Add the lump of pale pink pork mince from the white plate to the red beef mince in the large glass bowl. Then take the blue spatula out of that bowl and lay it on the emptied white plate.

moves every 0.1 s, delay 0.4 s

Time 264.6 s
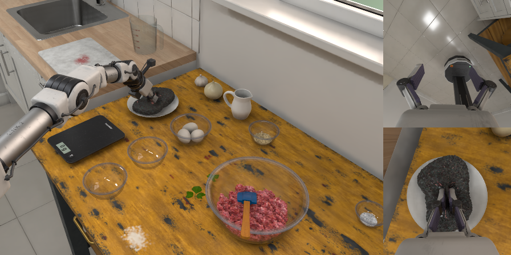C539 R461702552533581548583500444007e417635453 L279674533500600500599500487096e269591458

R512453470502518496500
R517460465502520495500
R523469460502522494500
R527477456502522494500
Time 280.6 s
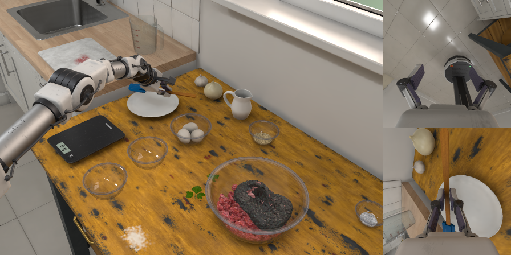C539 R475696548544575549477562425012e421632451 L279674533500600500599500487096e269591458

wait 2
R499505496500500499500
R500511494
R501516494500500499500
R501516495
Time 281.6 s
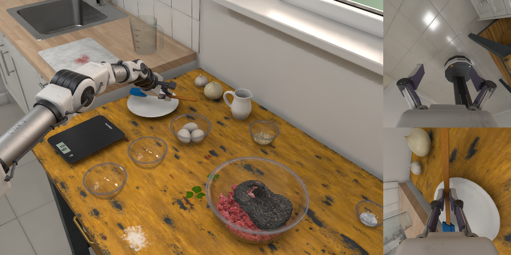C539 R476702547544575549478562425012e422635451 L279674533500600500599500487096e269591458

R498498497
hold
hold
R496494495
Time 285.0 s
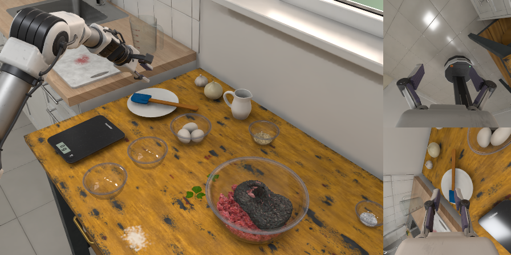C539 R460663525544575549478562425032e420586430 L279674533500600500599500487096e269591459

hold
hold
hold
hold
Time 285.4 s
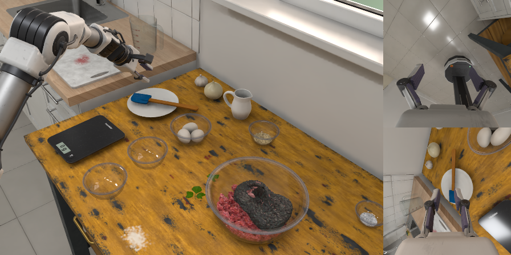C539 R460663525544575549478562425032e420586430 L279674533500600500599500487096e269591459

done
